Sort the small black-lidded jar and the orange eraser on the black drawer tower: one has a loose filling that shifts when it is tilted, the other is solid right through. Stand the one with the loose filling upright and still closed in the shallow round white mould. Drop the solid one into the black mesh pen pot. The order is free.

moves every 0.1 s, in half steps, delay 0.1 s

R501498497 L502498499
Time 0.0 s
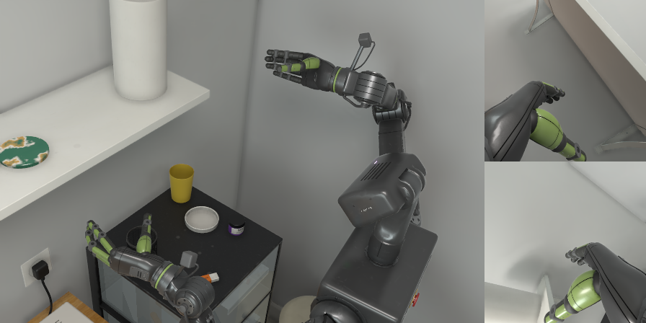C537 R533644542401494489488522597096t515488623i521606624m504606625r487607622l472604602e618686571 L454702462463483591592507538096t515512623i521394624m504394625r487393622l472396602e508783403

Rm500498500
R502498499i498500500m500481499r500489501l500498501
Ri496500500m500456485r500458494l502476507
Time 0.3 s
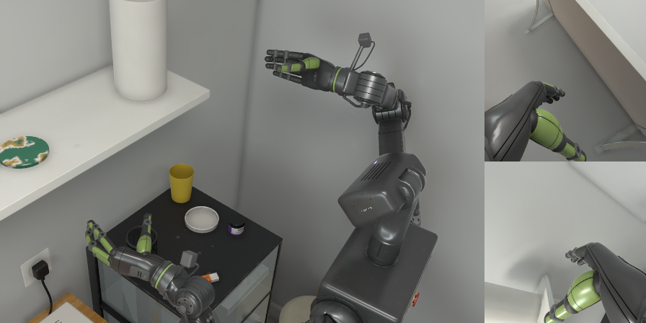C537 R532644542401494489488522597096t515488623i521606624m504605625r487606622l472604602e618686571 L454702462463483591592507538096t515512623i521394624m504394625r487393622l472396602e508783403

Ri495500500m502445462r502437467l506446496 L501498497
Rm502459456r503449447l507439468
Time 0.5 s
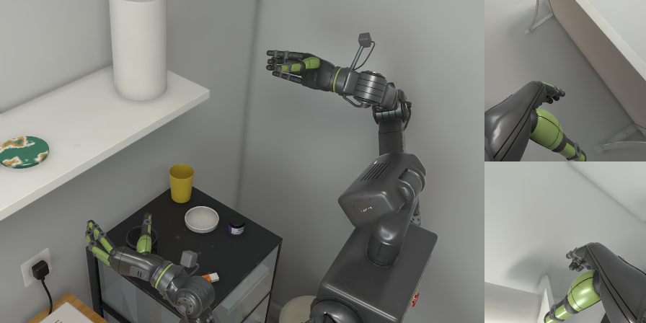C537 R533644542401494489488522597086t515488623i518605624m504572617r487577620l473589608e618686571 L454702462463483591592507538096t515512623i521394624m504394625r487393622l472396602e508783403

Ri498500500m502482469r502476457l505461455
Rl501489465
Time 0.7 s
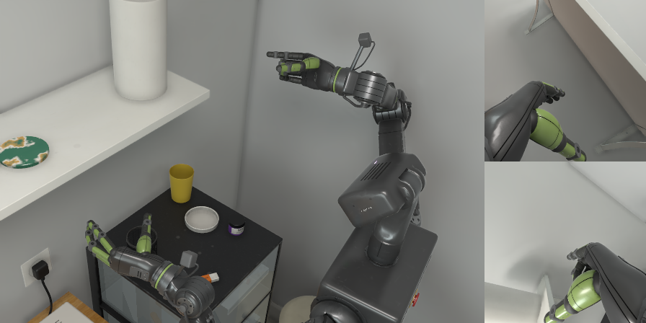C537 R533644542401494489488522597072t515488623i516604624m506545585r490540580l478541587e618686571 L454702462463483591592507538096t515512623i521394624m504394625r487393622l472396602e508783403

Rm500499494l500501484
Rt500501500i500499500m500500495r500501495
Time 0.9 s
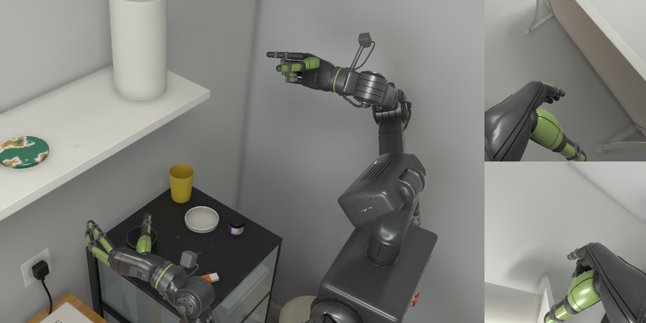C537 R533644542401494489488522597072t515488623i516605624m506544579r490539571l478538564e618686571 L454702462463483591592507538096t515512623i521394624m504394625r487393622l472396602e508783403

R500510493502500499500t500511501i500489501l501500497
R496530486503498494500t500514501i500488501
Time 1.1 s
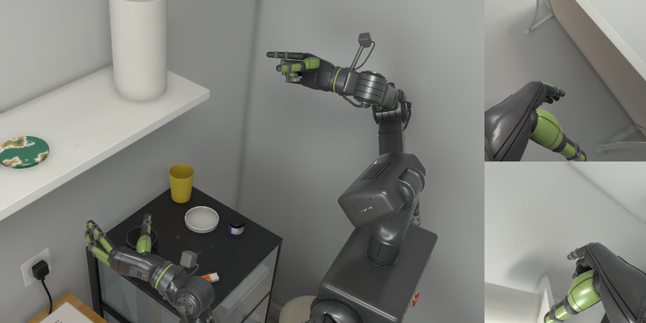C537 R533644542401494489488522597070t515489623i516604624m506544575r490539568l478539561e618686571 L454702462463483591592507538096t515512623i521394624m504394625r487393622l472396602e508783403

R490552476506496490500t500515501i500485501
R486572469508494486500t500513500i500486500
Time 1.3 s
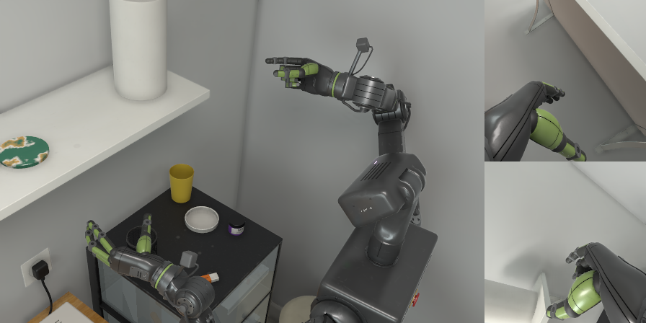C537 R532648540401497488488521597054t515499624i516594625m506544574r490540567l479539560e618687571 L454702462463483591592507538096t515512623i521394624m504394625r487393622l472396602e508783403

R482586462509492483500t500513500i500487500
R480592458509492481500t500507500i500493500
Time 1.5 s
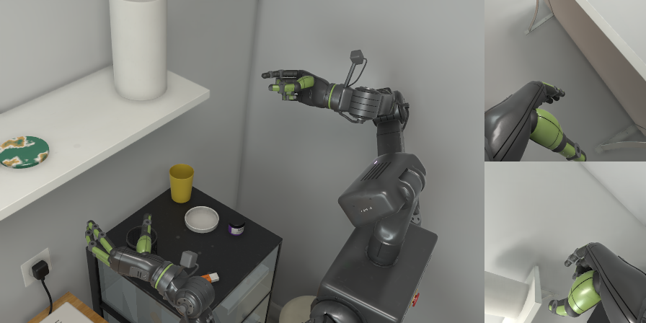C537 R530657537401503486486519597042t515507624i516584625m506544574r490540567l479539560e617688572 L454702462463483591592507538096t515512623i521394624m504394625r487393622l472396602e508783403

R477592458511492479500t500511500i500491500m500500499r500501498l500500499
R472590456512490481500t500503500i500496500m501500500r500500499e474500499
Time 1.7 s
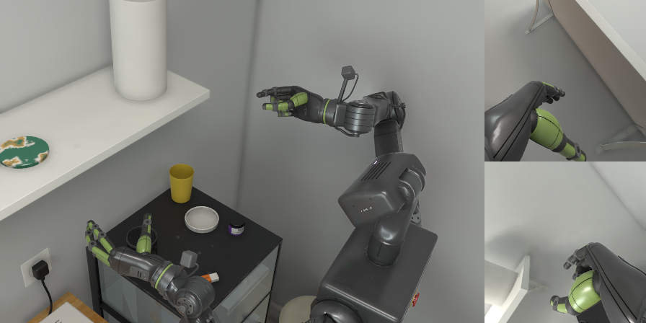C537 R528668532402510483485516597034t515512624i516580625m506544574r490540566l479539560e615689573 L454702462463484591592507538096t515512623i521394624m504394625r487393622l472396602e508783403

R465588456511490479500t500503500m500500501
R459584454511490479500t500505499i500493499m500499500
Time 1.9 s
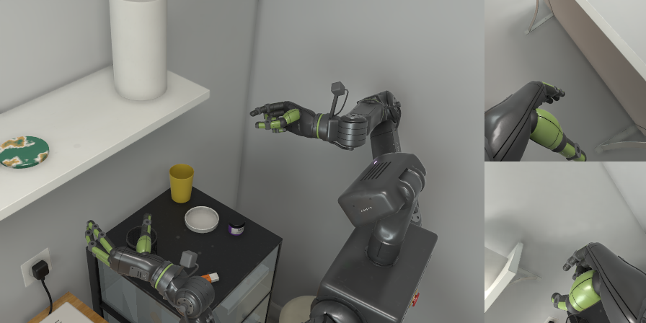C537 R524678528404518480482513598028t515517624i516576625m506544574r490540565l479539559e612690573 L454702462463483591592507538096t515512623i521394624m504394625r487393622l472396602e508783403

R453582456511492479500t501516497i501483497m500500497r500501498l500501498
R450580455509492481500t499500500i500502500m500501500r500500501l500500501
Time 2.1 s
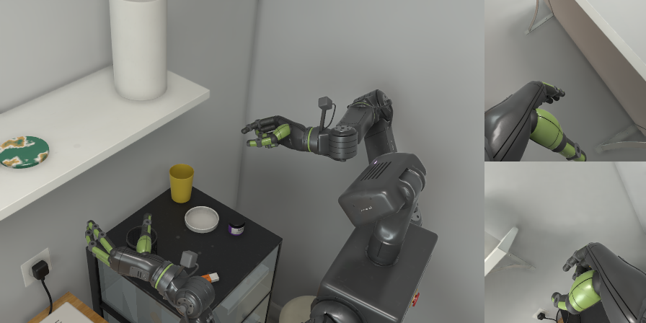C537 R520688523406526478480511597024t515519624i516572625m506543574r490540566l479539559e607689572 L454702462463483591592507538096t515512623i521394624m504394625r487393622l472396602e508783403

R453582456510492482500t499495501m500500501r500500501l500500501
R457584458510492482500m500500502
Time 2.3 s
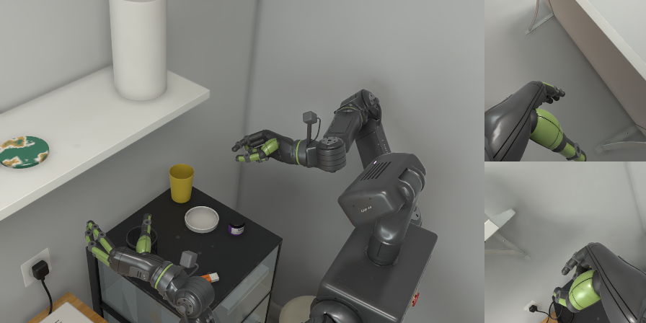C537 R514697518409534476478509597018t515523623i516570624m506544573r490540565l478539559e599689571 L454702461463484591592507538096t515512623i521394624m504394625r487393622l472396602e508783403

R463586457509492483500e432506475
R470588457509494483500i499501500
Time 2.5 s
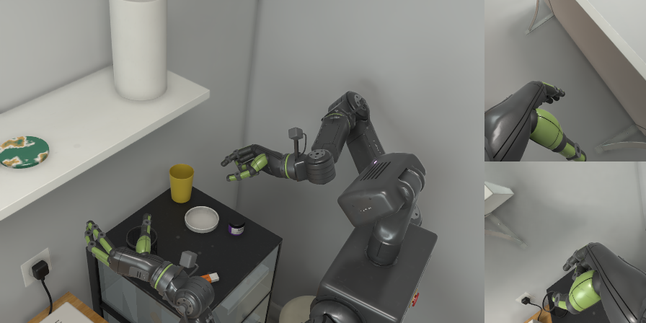C537 R509707514412541475475507597027t514518624i516576625m506543574r490540566l478539560e590690569 L454702461463484591592507538096t515512623i521394624m504394625r487393622l472396602e508783403

R477590458509494483500t501500500
R485594458507494484500
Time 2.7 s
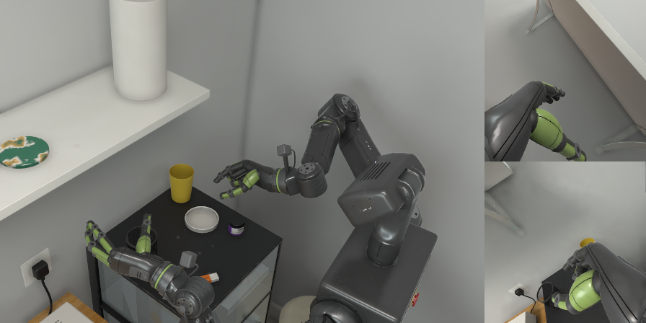C537 R506717509415547474473505596028t514517624i515577625m506543574r490540566l478539560e583691566 L454702461463483591592507538096t515512623i521394624m504394625r487393622l472396602e508783403

R492596463508494486500
R500596465510492485500
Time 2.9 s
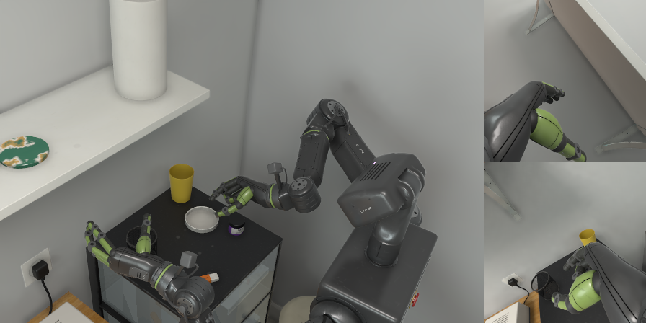C537 R505728504419552474471504596028t515517624i515577625m506543574r490540566l478539560e576694563 L454702461463483591592507538096t515512623i521394624m504394625r487393622l472396602e508783403

R507596465509492483500
R516596468509494483500
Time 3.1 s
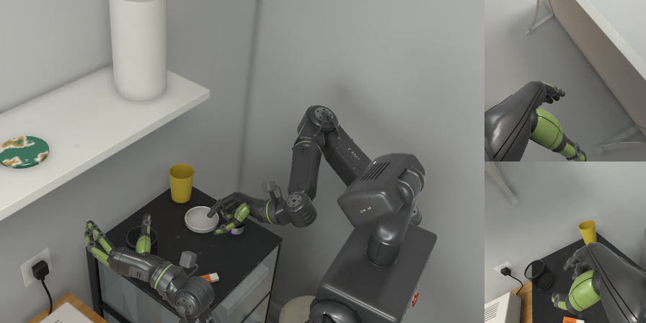C537 R505738501423558473469502595028t515518624i515577625m506543574r490540566l478539560e569698561 L454702461463483591592507538096t515512623i521394624m504394625r487393622l472396602e508783403

R519596470509494483500e454516465
R519594473509492483500e459506462
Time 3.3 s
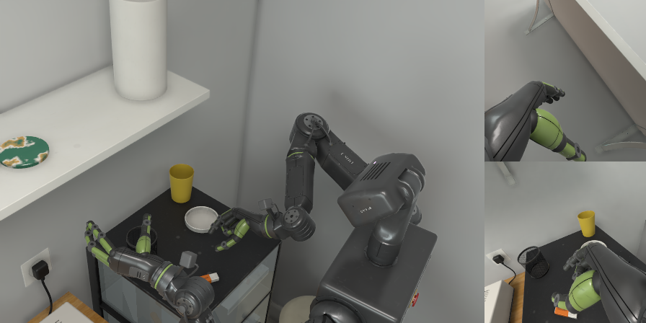C537 R507749497427563474467502594028t515518624i515577625m506543574r490540566l478539560e564702558 L454702461463483591592507538096t515512623i521394624m504394625r487393622l472396602e508783403

R515578477508494486500e465514468
R509562483507496489500
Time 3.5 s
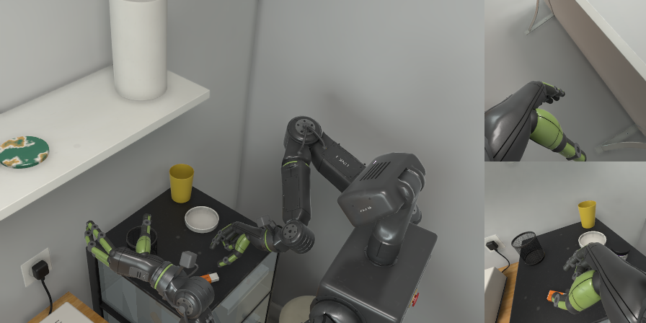C537 R508760494432568474464501593028t515518624i515577625m506543574r490540566l478539560e559703554 L454702461463483591592507538096t515512623i521394624m504394625r487393622l472396602e509783403

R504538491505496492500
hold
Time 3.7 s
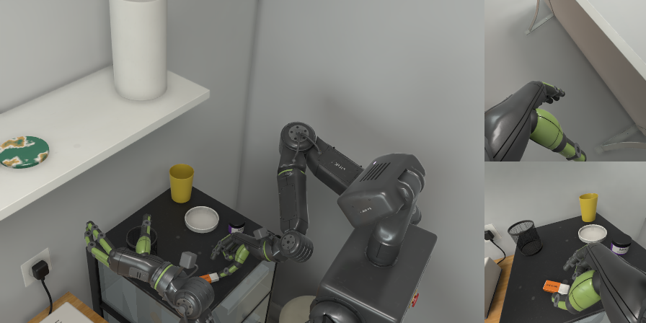C537 R509766493435571474463500593028t515518624i515577625m506543574r490540566l478539560e556706551 L454702461463483591592507538096t515512623i521394624m504394625r487393622l472396602e508783403

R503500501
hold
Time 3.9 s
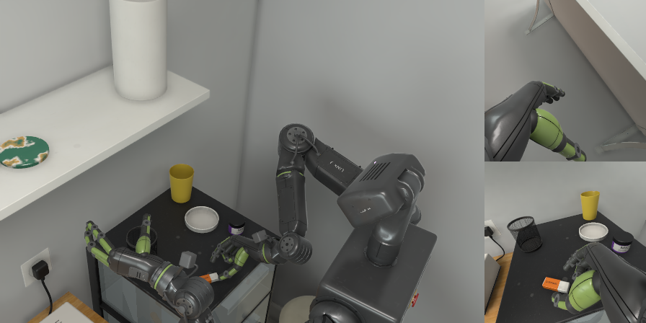C537 R509767492436572474462500593028t515518624i515577625m506543574r490540566l478539560e555707550 L454702461463483591592507538096t515512623i521394624m504394625r487393622l472396602e508783403

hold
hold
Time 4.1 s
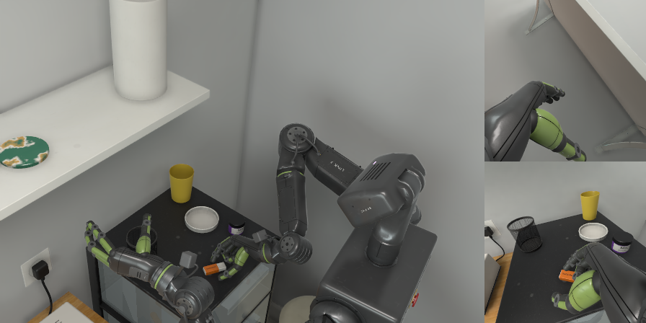C537 R509767493436572474462500593028t515518624i515577625m506543574r490540566l478539560e555707550 L454702461463483591592507538096t515512623i521394624m504394625r487393622l472396602e508783403

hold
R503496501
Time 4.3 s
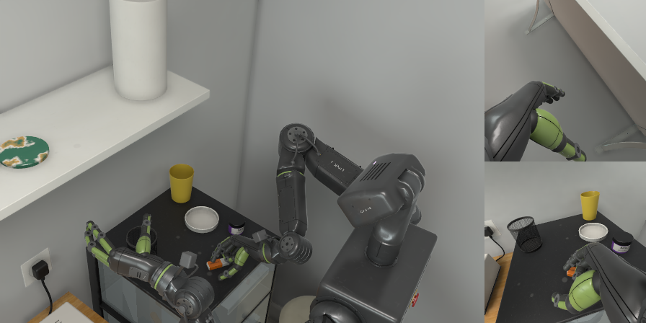C537 R509767493436572474462500593028t515518624i515577625m506543574r490540566l478539560e555707550 L454702461463483591592507538096t515512623i521394624m504394625r487393622l472396602e508783403

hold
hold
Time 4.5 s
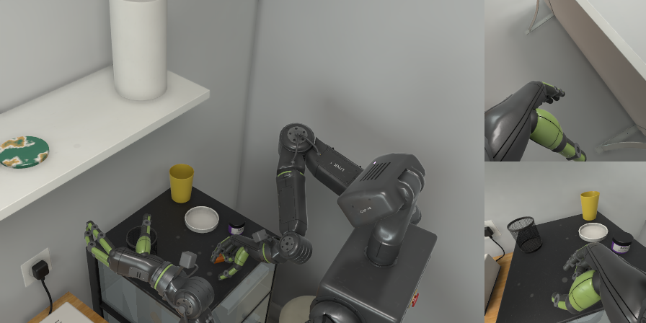C537 R509766493436572474462500593028t515518624i515577625m506543574r490540566l478539560e555706550 L454702461463483591592507538096t515512623i521394624m504394625r487393622l472396602e508783403

R505496504
R509494516501502497500
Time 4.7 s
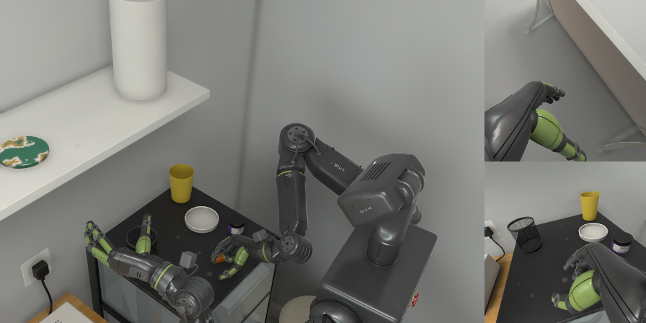C537 R509766493436572474462500593028t515518624i515577625m506543574r490540566l478539560e555706550 L454702461463483591592507538096t515512623i521394624m504394625r487393622l472396602e508783403

R514494531501502495500
R513490553501500495500
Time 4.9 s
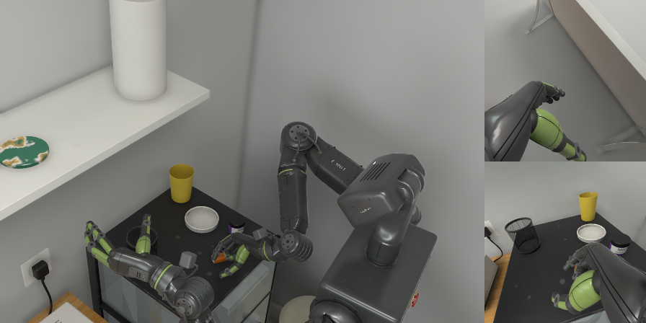C537 R510766495436573475463500593028t515518624i515577625m506543574r490540566l478539560e556706551 L454702461463483591592507538096t515512623i521394624m504394625r487393622l472396602e508783403

R509486567502500492500
R514488571504502491500
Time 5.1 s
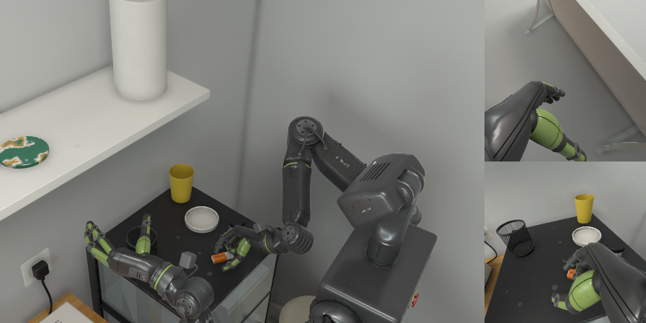C537 R511765501438574475463500593028t515518624i515577625m506543574r490540566l478539560e561704556 L454702461463483591592507538096t515512623i521394624m504394625r487393622l472396602e508783403

R523494566504502491500
R531502544
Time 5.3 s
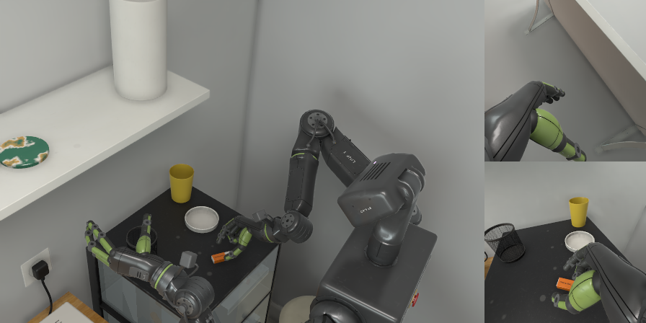C537 R513764509441577477464500593028t515518624i515577625m506543574r490540566l478539560e569702562 L454702461463483592592507538096t515512623i521394624m504394625r487393622l472396602e508783403

R533508525502500496500
R521506508
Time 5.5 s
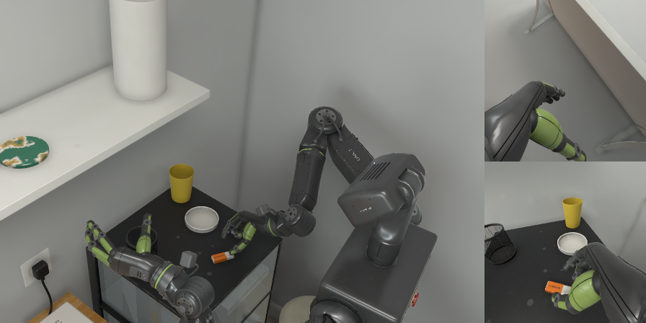C537 R516765513442578477464500593028t515518624i515577625m506543574r490540566l478539560e575702566 L454702461463483591592507538096t515512623i521394624m504394625r487393622l472396602e508783403

R507500500
R502498499
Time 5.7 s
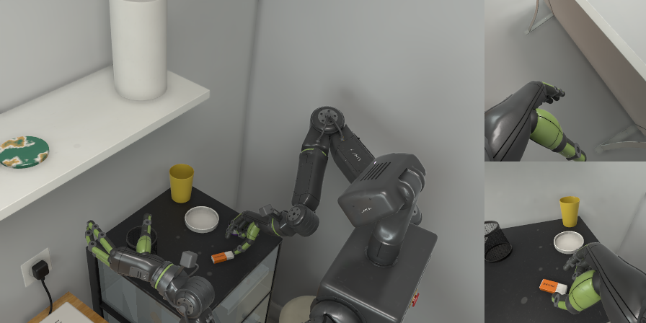C537 R518765514443579478464500593028t515518624i515577625m506543574r490540566l478539560e577702567 L454702461463483591592507538096t515512623i521394624m504394625r487393622l472396602e508783403

hold
R500500500
R487508498
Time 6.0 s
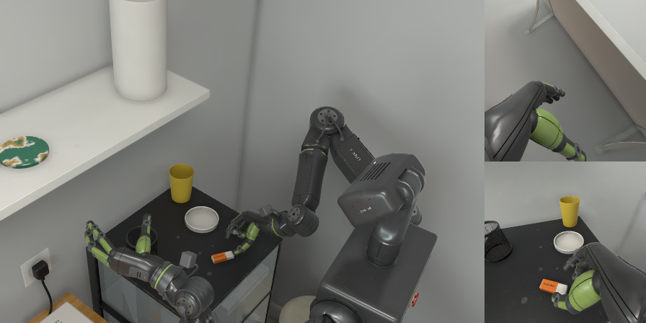C537 R518766514443579478464500593028t515518624i515577625m506543574r490540566l478539560e577702567 L454702461463483591592507538096t515512623i521394624m504394625r487393622l472396602e508783403

R476518495t500504500i500496500
R483532494500498500500t500506499i501495500m500500499r500500499l501500499e479518492
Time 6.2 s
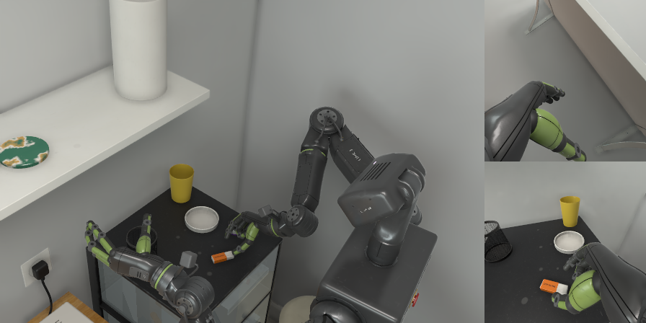C537 R517766513443579478464500593028t515518624i515577625m506543574r490540566l478539560e576703567 L454702461463483591592507538096t515512623i521394624m504394625r487393622l472396602e508783403

R496542493t500503500i500496500m499500500r500501500l501500500e480526493
R503538494t500507499i501494499m500500499r500500499l500500499e483528494
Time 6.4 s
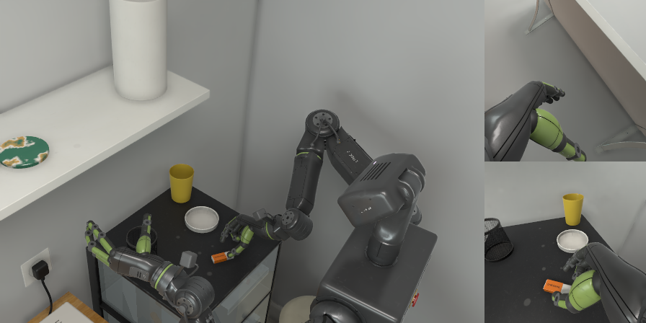C537 R514770513443579477463500593023t515521624i515574625m506543574r490540566l479539560e573705566 L454702461463483591592507538096t515512623i521394624m504394625r487393622l472396602e508783403

R507526496t500499500i500501500m500500501r500500501l500500501e489522497
R506512499t500505499i500494499m500500499r500500499l500500499e496510500
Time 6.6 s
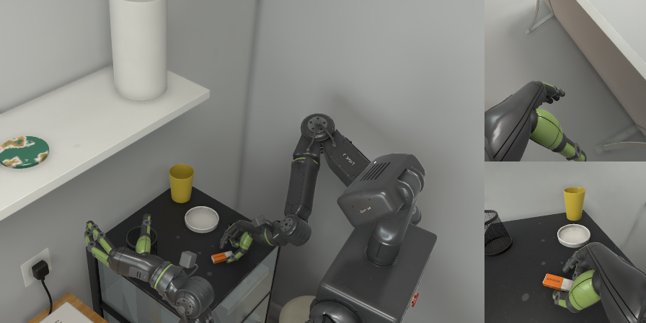C537 R514774512443579477463500593020t515523624i515571625m506543574r490540566l479539559e571708565 L454702461463483591592507538096t515512623i521394624m504394625r487393622l472396602e508783403

Rt499497501i499502501m500500501r500500501l500500501e498500501
R503502501500500500500t498496501
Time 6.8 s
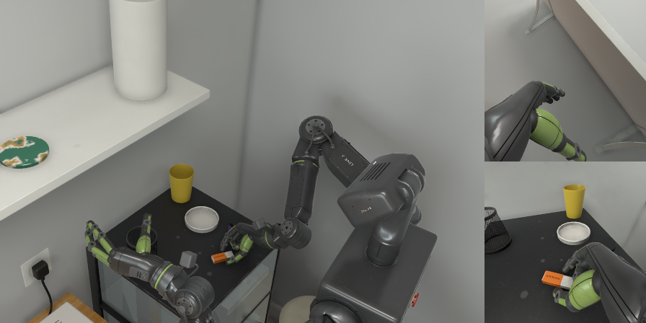C537 R515776512443579477463500593017t516525624i516571625m506543574r490540566l479539560e571709565 L454702461463483591592507538096t515512623i521394624m504394625r487393622l472396602e508783403

Rt498502501i499497501
Rt499505500i500494500
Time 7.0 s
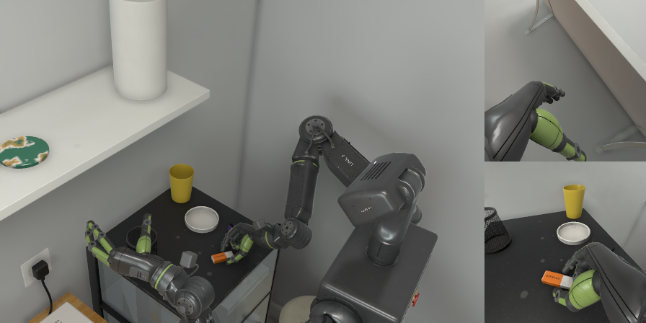C537 R515776512442578477463500593017t517525624i515570625m506543574r490540566l478539560e571709565 L454702461463483591592507538096t515512623i521394624m504394625r487393622l472396602e509783403

Rt499508498i501492498m500500499r500500499l501500499
Rt500518495i502483495m500500497r500500497l501500497
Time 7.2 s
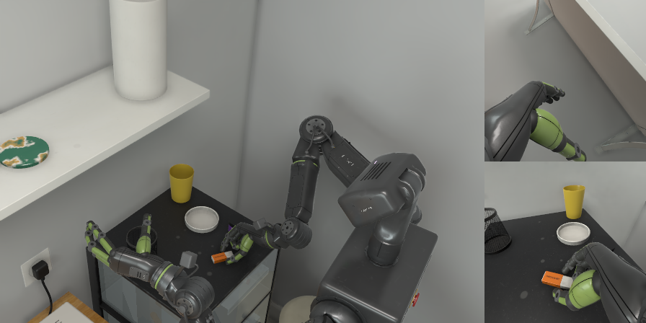C537 R515775512442578477463500593015t516526625i515569626m506543574r490540566l478539560e571709565 L454702461463483591592507538096t515512623i521394624m504394625r487393622l472396602e509783403

R502500499t501521493i503480493
R499488498t500518495m500500497r500500497l501500497
